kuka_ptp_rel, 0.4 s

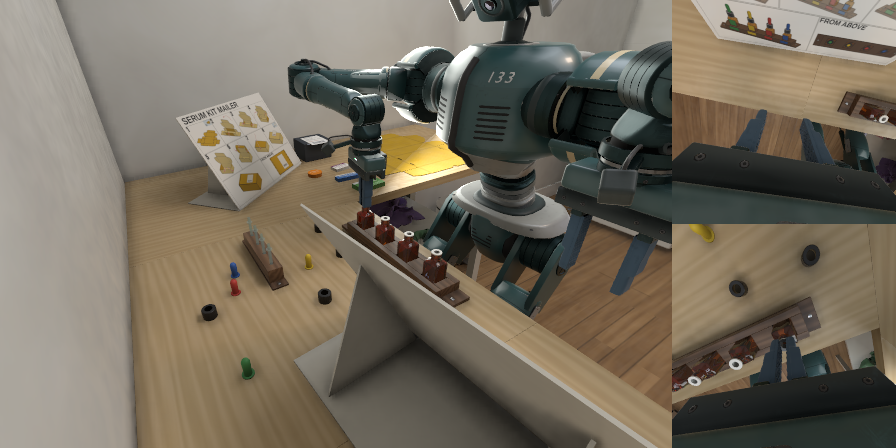R joints 95 40 -99 135 -92 83 -74, 297 -116 96, 2 0 -100, -20 -98 0, 8. L joints 93 92 -74 132 102 -104 42, 291 362 194, 1 0 -100, 0 -100 0, 47. Torso joints 363. Base. Camera 708 501 454, -41 -77 -49, -87 49 -4

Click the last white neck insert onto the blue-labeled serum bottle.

R: PTP_REL {A1 1.58, A2 -0.02, A3 1.76, A4 0.50, A5 2.74, A6 1.15, A7 0.22}
R: GRIP(26.4)
L: PTP_REL {A1 0.13, A2 0.36, A3 0.12, A4 0.29, A5 0.16, A6 -0.03, A7 -0.04}
